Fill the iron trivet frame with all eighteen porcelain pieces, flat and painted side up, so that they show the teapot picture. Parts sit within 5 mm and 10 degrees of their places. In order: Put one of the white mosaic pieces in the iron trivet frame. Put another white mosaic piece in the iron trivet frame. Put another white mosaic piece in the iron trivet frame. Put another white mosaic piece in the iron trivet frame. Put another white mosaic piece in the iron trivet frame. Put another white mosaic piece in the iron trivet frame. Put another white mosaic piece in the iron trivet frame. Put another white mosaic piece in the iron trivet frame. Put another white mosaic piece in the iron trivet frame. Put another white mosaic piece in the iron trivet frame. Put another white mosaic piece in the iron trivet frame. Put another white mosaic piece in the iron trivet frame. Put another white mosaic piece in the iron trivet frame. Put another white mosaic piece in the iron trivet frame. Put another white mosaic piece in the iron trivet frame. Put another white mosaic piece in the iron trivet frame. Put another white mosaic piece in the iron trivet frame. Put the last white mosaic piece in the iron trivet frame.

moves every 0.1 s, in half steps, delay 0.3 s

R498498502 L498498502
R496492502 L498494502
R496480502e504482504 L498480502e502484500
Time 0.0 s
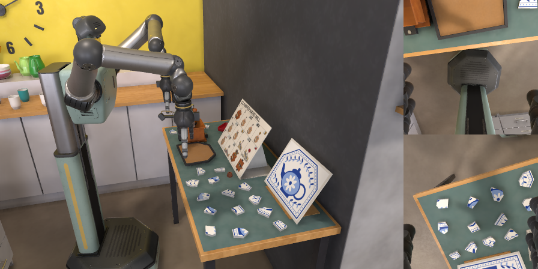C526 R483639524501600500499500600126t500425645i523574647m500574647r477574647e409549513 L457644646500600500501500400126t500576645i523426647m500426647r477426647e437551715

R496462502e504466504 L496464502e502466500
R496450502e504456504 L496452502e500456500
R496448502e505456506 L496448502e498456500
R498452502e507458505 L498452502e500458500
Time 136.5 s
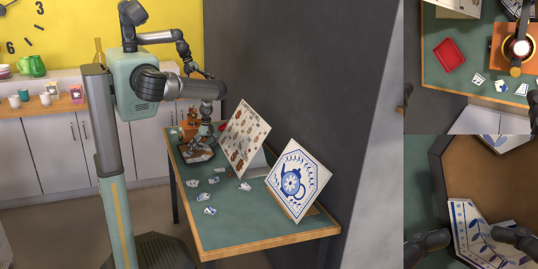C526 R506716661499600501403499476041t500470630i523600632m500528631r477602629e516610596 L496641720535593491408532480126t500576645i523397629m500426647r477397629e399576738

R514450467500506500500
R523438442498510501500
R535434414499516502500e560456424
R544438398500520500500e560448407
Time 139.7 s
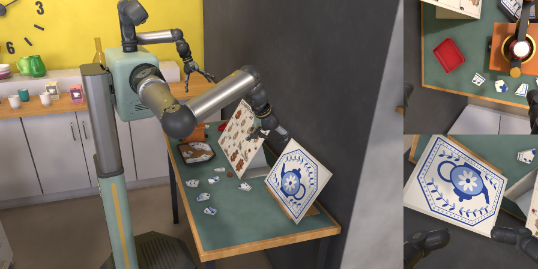C526 R567636522537588530424510565041t500470630i523600632m500528631r477602629e481588460 L496640719535593491408532480126t500576645i523397629m500426647r477397629e399575738

L496496499501502498500t500497500m500504500
L494492500501506496500t500493500m500507500
L489492503504516495500t500490500m500510500
L484496504509526492500t500489500m500510500
L477504506513536491500t500491500m500510500
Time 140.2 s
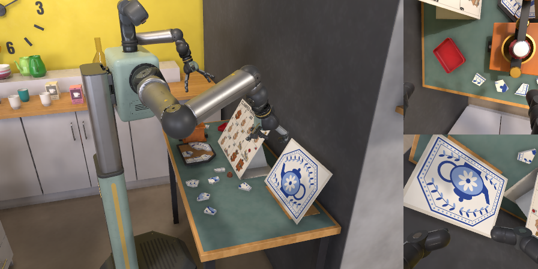C526 R567636521537588530424510565041t500470630i523600632m500528631r477602629e481588460 L496640719535593491408533481126t500574645i523397629m500429647r477397629e398575738

L473514509517546490500t500492500m500510500
L468522510521552492500t500494500m500511500
L466526509523556492500t500494499m500511500
L468528510524558495500t500494499m500511498
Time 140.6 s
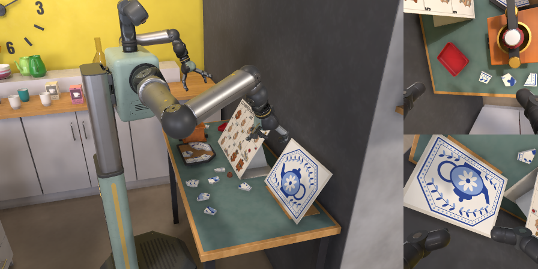C526 R567636522537588530424510565041t500470630i523600632m500528631r477602629e481588460 L492640721538592490408539504103t500562646i523397629m500441647r477397629e393578737

L469530508526556497500t500493499m500511493
R498498499 L467530507525558499500t500492500m500511490
L468528510525558499500t500491500m500511487
L468528510525558501500t500491497m500510490
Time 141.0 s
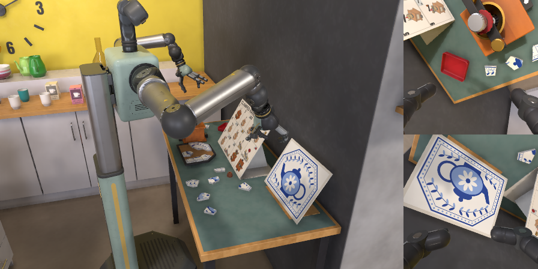C526 R567636522537588530424510565041t500470630i523600632m500528631r477602629e481588460 L485647723539592490421538549083t500555645i523397629m500455646r477397629e386583736

L466530509524558503500t500491493m500505494
L468530510522558502500t500491490m500503497
L468532510522558504500t500491487m500503499
L467534507519558506500t500490489m500503500
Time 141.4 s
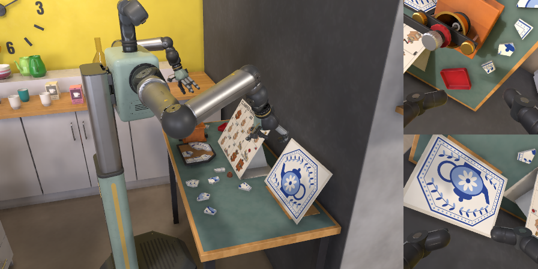C526 R567636522537588530424510565041t500470630i523600632m500528631r477602629e481588460 L479653725534594492451525584059t500546644i523397629m500469632r477397629e382586735

L467538507519560506500t500491494m500501500
L467540507517560505500t500499503i500501501m500507498r500501501
L465544505517560507500t500505504i500501500m500501500r500501500
L465550505516560511500t500502499
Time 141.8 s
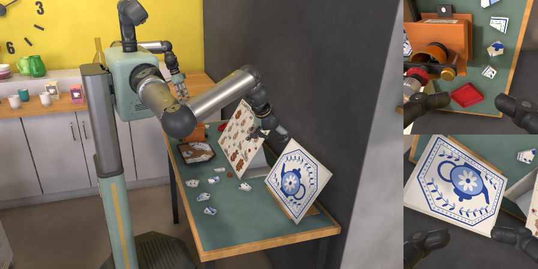C526 R567636522537588530424510565041t500470630i523600632m500528631r477602629e481588460 L472661727527596493492510599043t500533630i523397629m500472631r477397629e380587734

L466556503513560512500t500498497i500499499r500499499
L465562500511560513500t500496497
L466570496508562515500
L466580496504558514500t500497499
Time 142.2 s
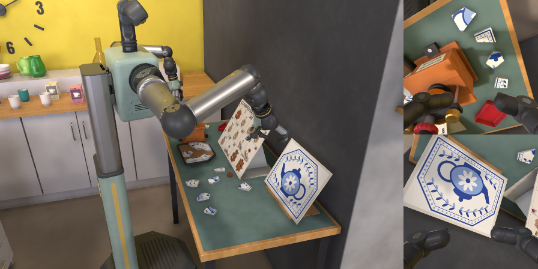C526 R567636522537588530424510565041t500470630i523600632m500528631r477602629e481588460 L465672728518598494536499593042t500534631i523401632m500474630r477401632e380588734

L467588492504554509500
L469594493502548507500t500498500
L474594495499538502500
L481586494498526499500i500498498
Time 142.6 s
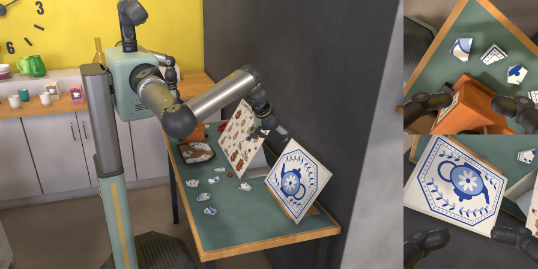C526 R567636522537588530424510565041t500470630i523600632m500528631r477602629e481588460 L457688727505600494573501568039t500530629i523399631m500474630r477399631e386588736

L487572496499516498500r500498498
L492552498501508498500
L494532498
L498516499501502498500
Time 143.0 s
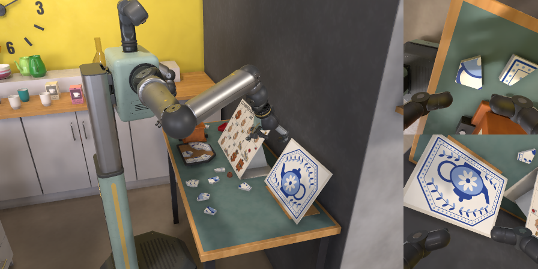C526 R567636522537588530424510565041t500470630i523600632m500528631r477602629e481588460 L453706726501600493587503549037t500529629i523399631m500474630r477399631e393591737

hold
hold
hold
hold
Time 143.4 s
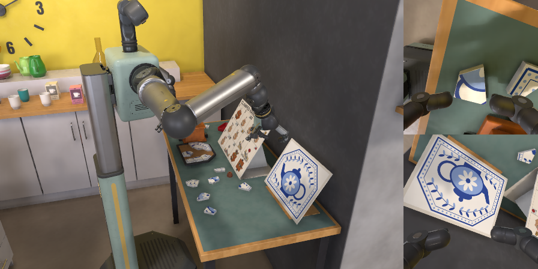C526 R567636522537588530424510565041t500470630i523600632m500528631r477602629e481588460 L452715726501600493590502544037t500529629i523399631m500474630r477399631e396593738

hold
L501500498
hold
L500498500
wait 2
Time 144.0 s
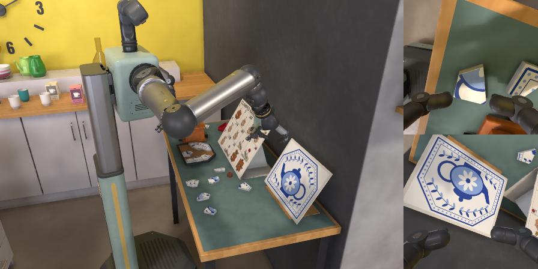C526 R567636522537588530424510565041t500470630i523600632m500528631r477602629e481588460 L452715726502600493589502545037t500529629i523399631m500474630r477399631e396593738

L496510501
L493522502500498500500
L493524502
L494520500
L496512499
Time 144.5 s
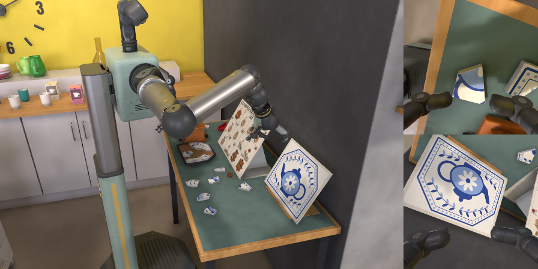C526 R567636522537588530424510565041t500470630i523600632m500528631r477602629e481588460 L452715726502600493589502545037t500529629i523399631m500474630r477399631e397593738

hold
hold
hold
hold
